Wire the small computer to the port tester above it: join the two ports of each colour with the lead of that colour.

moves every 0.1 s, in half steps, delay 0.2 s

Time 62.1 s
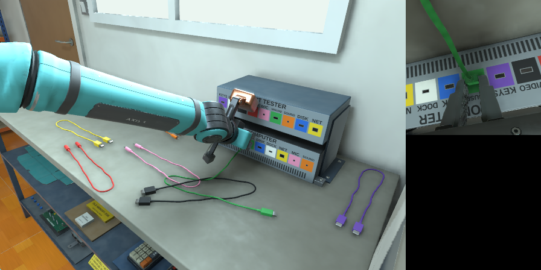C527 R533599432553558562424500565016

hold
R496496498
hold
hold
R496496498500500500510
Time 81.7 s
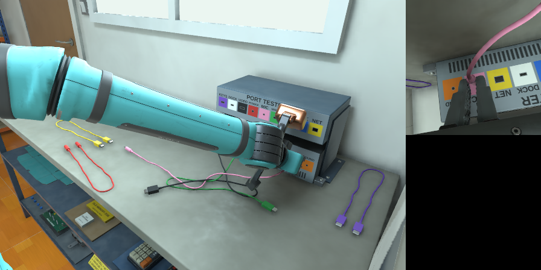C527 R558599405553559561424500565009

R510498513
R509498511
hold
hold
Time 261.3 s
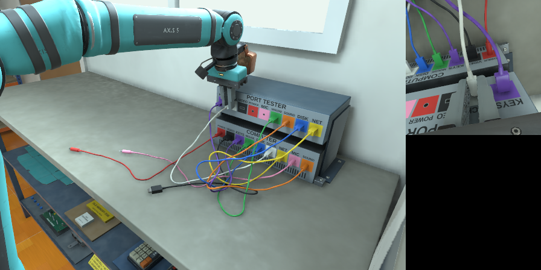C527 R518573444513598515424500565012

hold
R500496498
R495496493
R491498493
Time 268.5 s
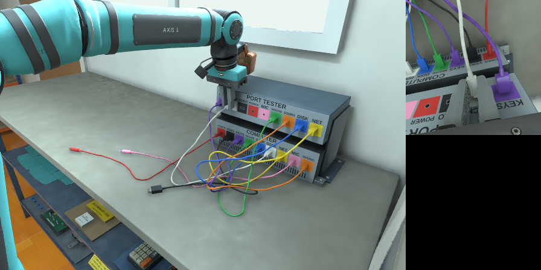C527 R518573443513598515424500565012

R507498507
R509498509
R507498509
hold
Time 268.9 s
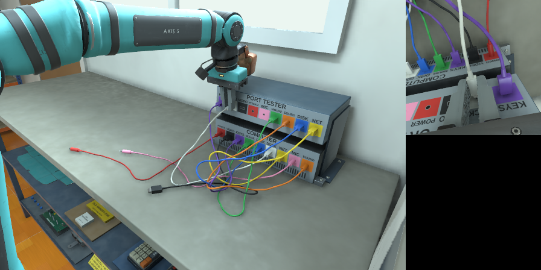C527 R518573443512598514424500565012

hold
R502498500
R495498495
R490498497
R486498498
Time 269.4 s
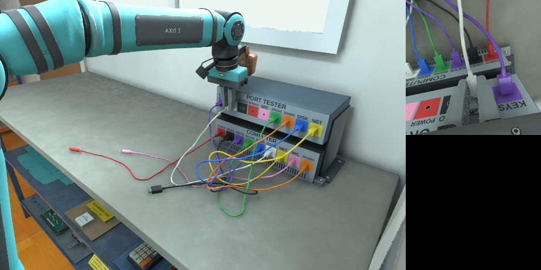C527 R518573443512598514424500565012

R490496501
R498496504
R505496509
R509498511
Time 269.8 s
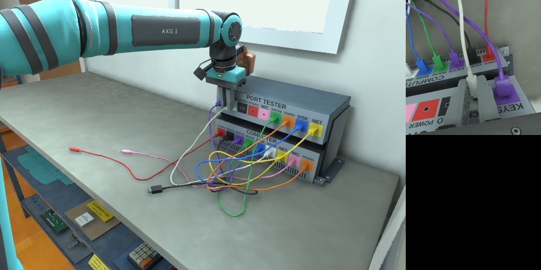C527 R517573443513598515424500565012

R507498509
hold
hold
R500498502
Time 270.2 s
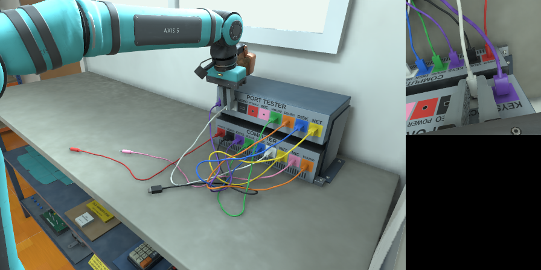C527 R517573444512598514424500565012

R497498496
R497494490
R500492488
R501490490
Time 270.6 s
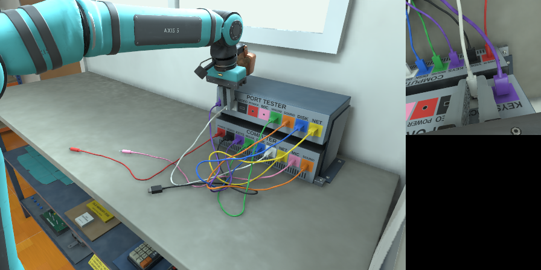C527 R517573444513598515424500565012

R504490497
R507494505
R509498511
R507498509
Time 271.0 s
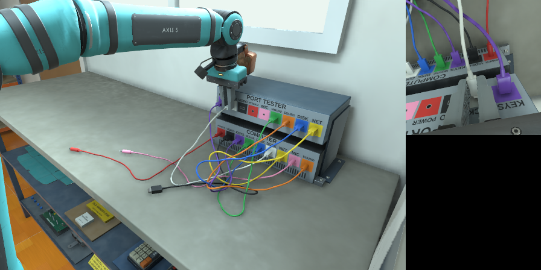C527 R518572443513598515424500565012

hold
hold
R500498502
R495500495
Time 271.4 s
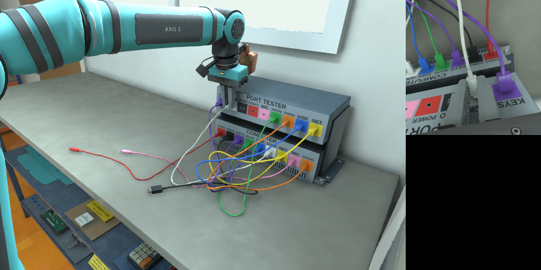C527 R518572443512598514424500565012

R492500497
R490502497
hold
hold
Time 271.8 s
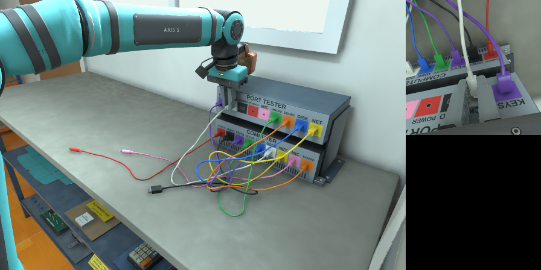C527 R518573443513598515424500565012

R500498500
R501498504
R505498507
R507496509
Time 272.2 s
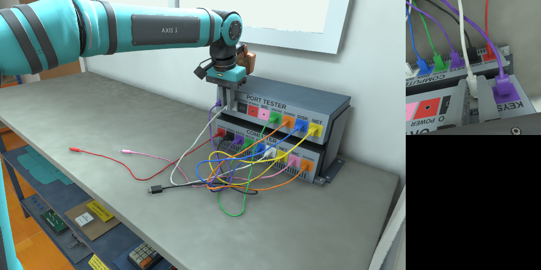C527 R517573443513598515424500565012

R509496509
R509496511
hold
hold
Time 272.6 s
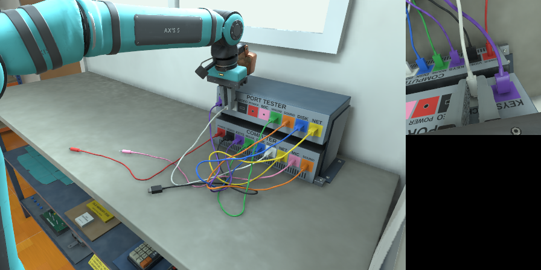C527 R518573444512598514424500565012

hold
hold
hold
hold
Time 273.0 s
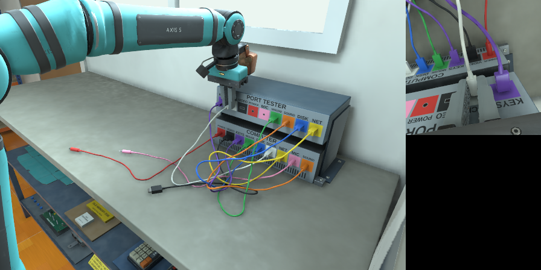C527 R518573444512598514424500565012

R507496509
R509496509
R509496511
hold
R509498509
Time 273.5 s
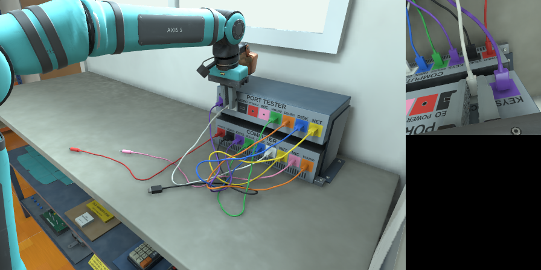C527 R519573444511598513424500565012

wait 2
R503498504
R500498500
R498498498
R497498496
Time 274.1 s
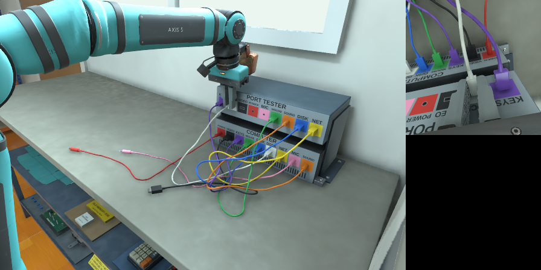C527 R519573444511598513424500565012

hold
hold
R496496498500500500510
hold
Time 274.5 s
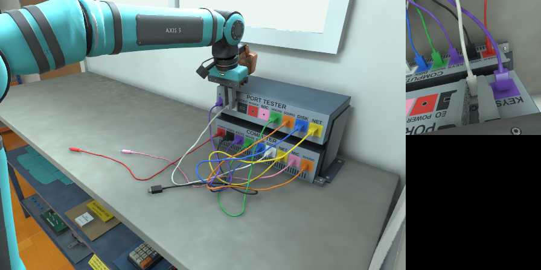C527 R519573444513598515424500565012

hold
R498496498
R499494496500498500500
R490472487500492500500
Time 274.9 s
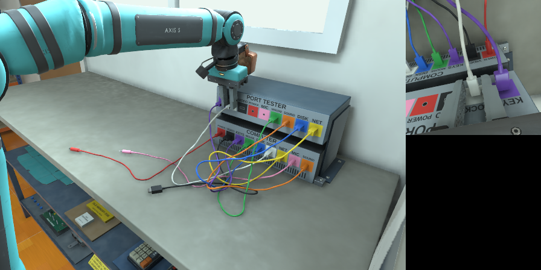C527 R518573444513598515424500565022

R479448475500482500500
R463438457500462500500
R449446441500442500509
R442470434500426500500
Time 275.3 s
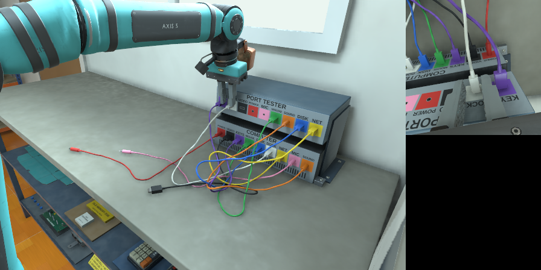C527 R516567441512598516418500558022

R440488432500418500500
R440504432500414500500
R440512432500414502500
R436518432500414502500
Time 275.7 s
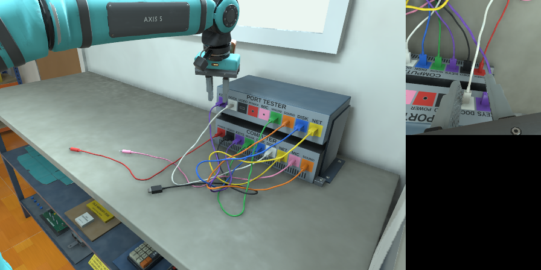C527 R507564430504598519401501517031

R434522433500414502500
R432526433500414500500
R430530435500414500500
R428532435500414502500
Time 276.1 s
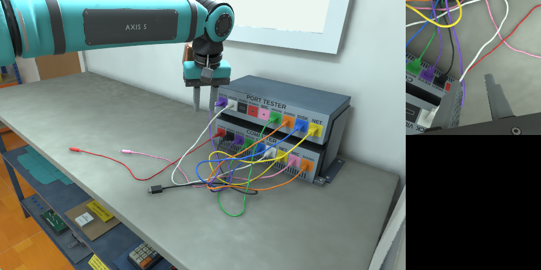C527 R496568419494598519405500468031

R427536437500414502500
R431540439500414502500
R433542441500414502500
R438546444500414502500
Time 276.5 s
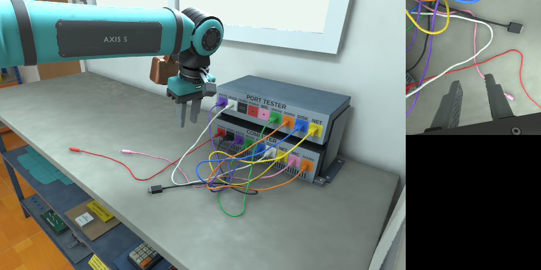C527 R485574408485598514432500427031

R440550448500414502500
R445554453500414500500
R447558457500414500500
R451562458500416500500
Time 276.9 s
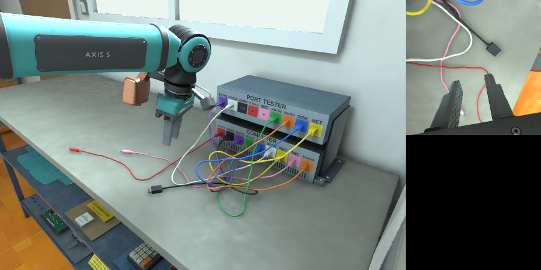C527 R475582400480598506475500403031

R456568462498420502500
R464570469498436502500
R472566478498452500500
R484546486500472500500
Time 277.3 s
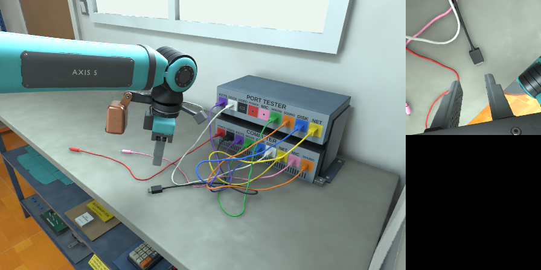C527 R467595393480598495523500403031

R491524493
hold
hold
hold
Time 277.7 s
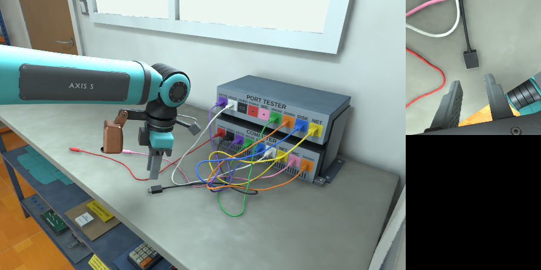C527 R466599392480598493532500405031

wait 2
R508520499500506500500
R516540502500510500500
R518556502500510500500
R512556501500508500500
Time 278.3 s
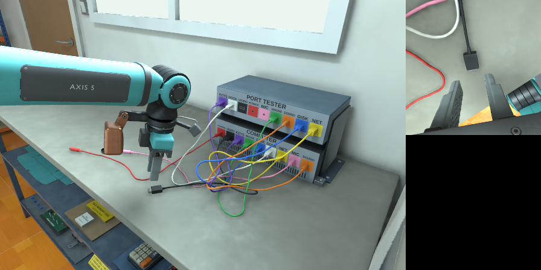C527 R467602392480598494530500404031

R504548499
R500536498
R498520498
R498510498
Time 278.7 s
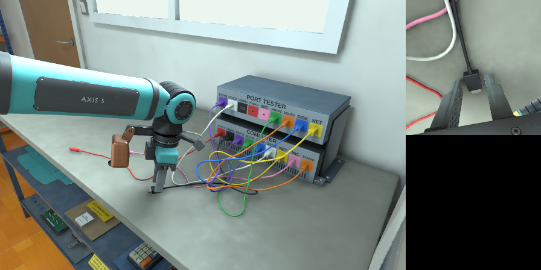C527 R468611392480598494526500404031

hold
hold
R498498500500500500469
hold
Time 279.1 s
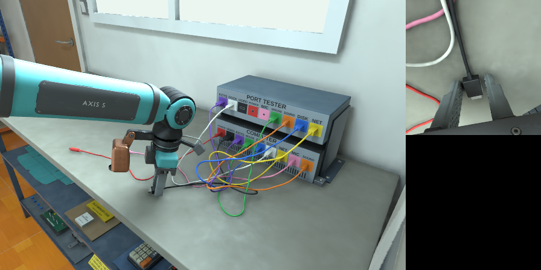C527 R468612392480598494526500404031

hold
hold
R500496498
R500488498
R500478498
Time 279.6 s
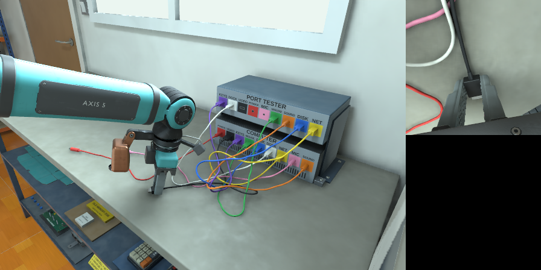C527 R468612392480598494526500404020

R498462500
R498450500
R498444500
R498448500
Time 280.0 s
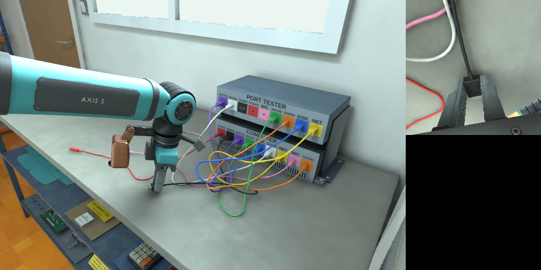C527 R468607392480598494526500404020

R498464498
hold
hold
hold
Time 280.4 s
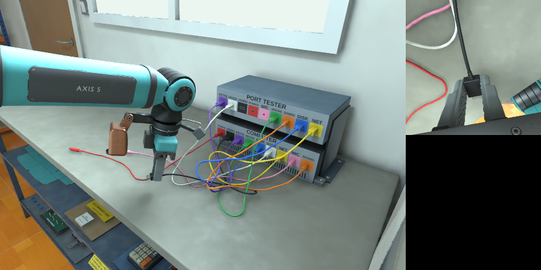C527 R468601392480598494526500404020

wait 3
R498500500
hold
hold
R498498500
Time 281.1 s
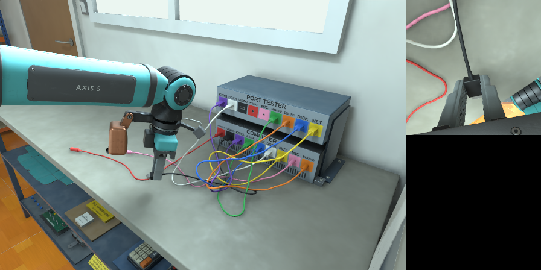C527 R468601392480598494526500404020

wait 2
R505470505500514500500
R513444510500530500500
R524428517500552498500
R533426524500568498500
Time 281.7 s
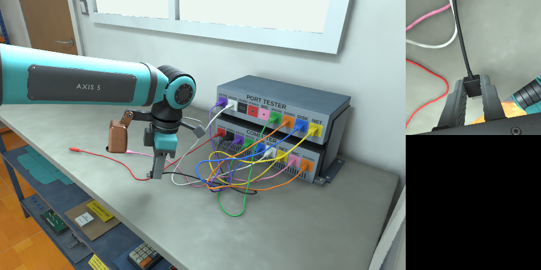C527 R470596394479598496517500401020

R541430529500580500500
R546436532500586500500
R554438535502588500500
R560440536502588500500
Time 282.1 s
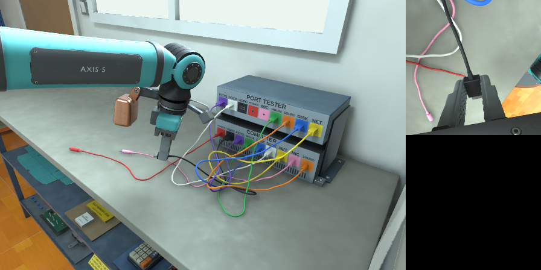C527 R475586398479598504478499402020

R568438539502588500500
R574440539502588500500
R579440542502588500500
R583442543502586498500
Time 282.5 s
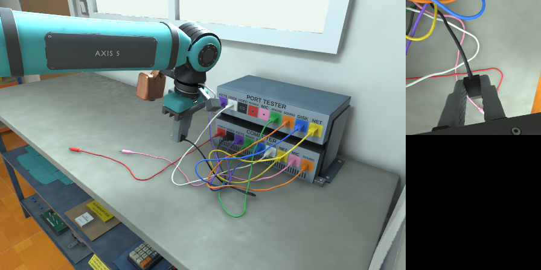C527 R488575405484598515429499430020

R585448547502588498500
R581454546500588498500
R575464548500588500500
R568474549500588498500
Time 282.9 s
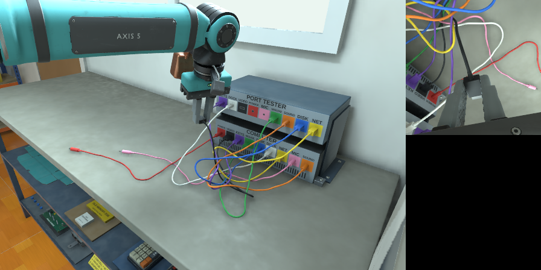C527 R500568412492598520406499467020

R560488550500588498500
R554498553500588498500
R547510556498584500500
R545518558498580500500
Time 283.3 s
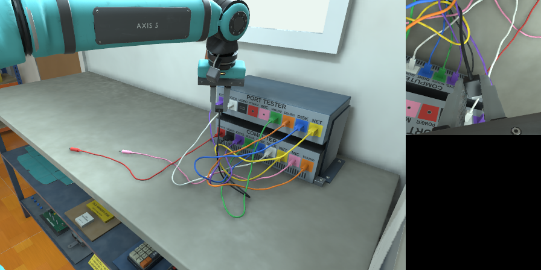C527 R511565420503598521402499517020

R545528558498572500500
R543532558498560500500
R538534549500542500500
R531530540500524500500
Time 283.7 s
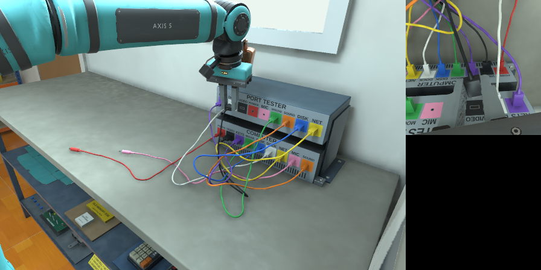C527 R519569430511598516418500557020

R519518523
hold
hold
R498498500
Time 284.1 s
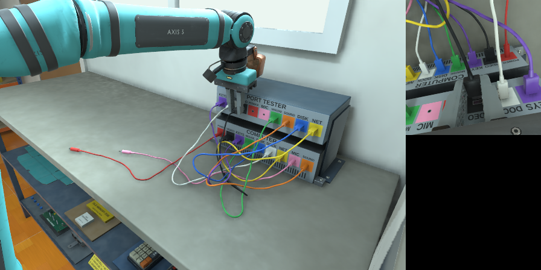C527 R523573435513598515424500565020

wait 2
R500498502
R502498502
R503498504
R505498507
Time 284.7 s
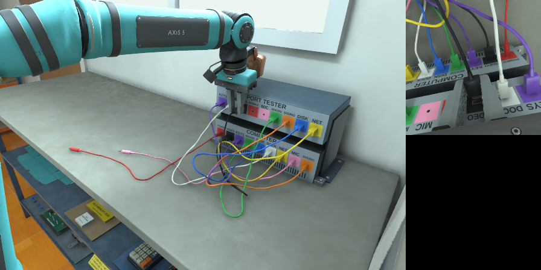C527 R523573436512598515424500565020

R507496511
R508496513
R507496509
hold
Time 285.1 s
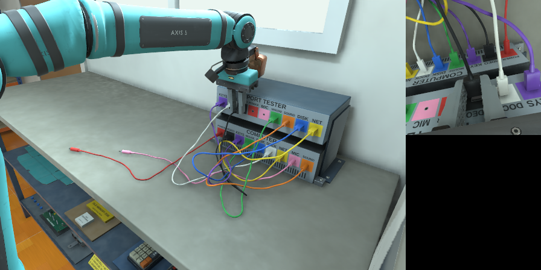C527 R524573437512598515424500565020

hold
hold
R505498509
R509498511
R510498513
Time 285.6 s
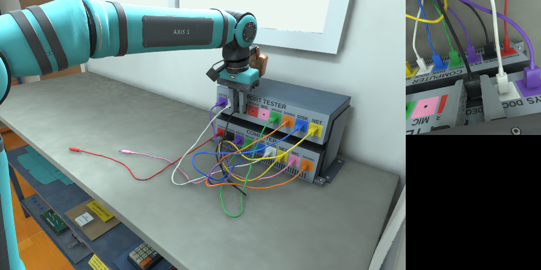C527 R525573438512598514424500565020

R510498513
R507498511
R507498511502500496500
hold
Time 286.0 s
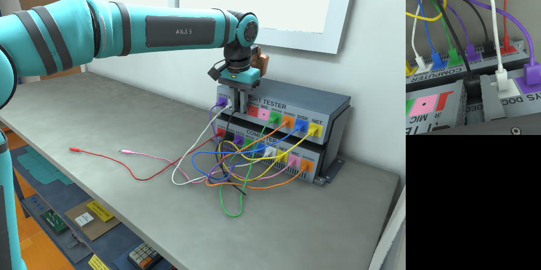C527 R526573439511598514424500565020

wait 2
R503500504
R500500500
R498500498
R496498498
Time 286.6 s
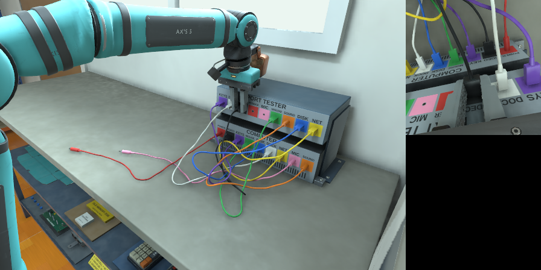C527 R526573439512598514424500565020

hold
hold
R496498498500500500510
hold
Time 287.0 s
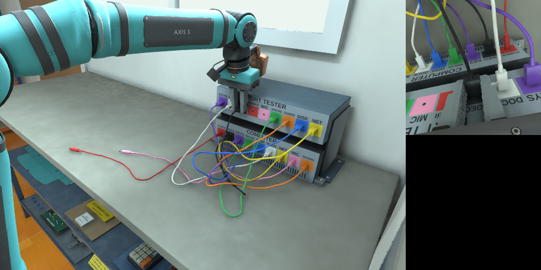C527 R526573439513598515424500565020

hold
R498498500
R496494500502498500500
R484472496502494498500
R463450491502488498500
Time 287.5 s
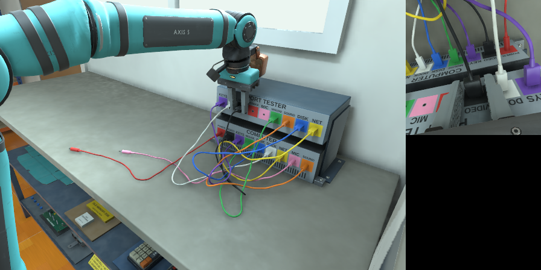C527 R525573438513598515424500565030

R422440492502474496500
R381446497504458497492
R350470503506442497500
R336490508508434497500
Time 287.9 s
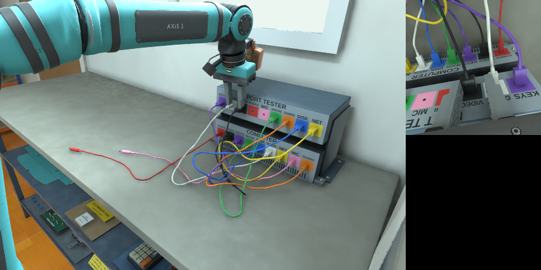C527 R518567437512598517419500558030

R330512509508428499500
R327524511508426499500
R328534509508424499500
R328540509510424501500
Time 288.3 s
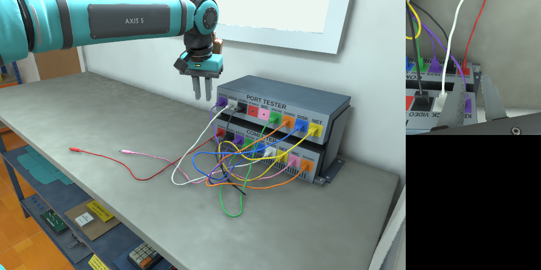C527 R492565439506597525403500524022

R328546507510424503500
R330552505508422503500
R330554505507422505500
R330554505507422505500
